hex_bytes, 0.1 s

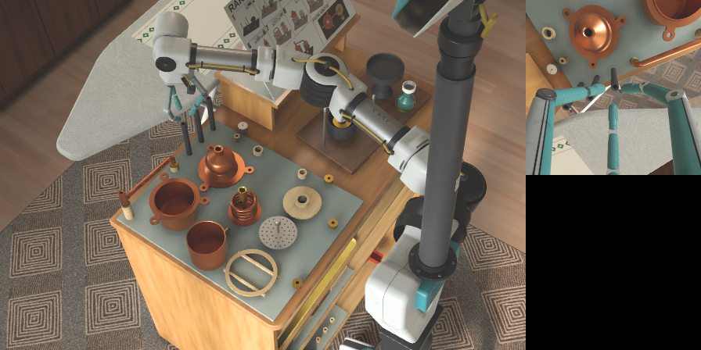R -270 1423 1225, -4 100 2, -100 -4 -1, 30, tips 0 -21 199, 18 10 200, -19 10 200. Base. Camera 1615, -3 81 58, 100 4 0

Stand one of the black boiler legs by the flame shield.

7FF7FE824800800800D4B800800800800800800800800800800800800
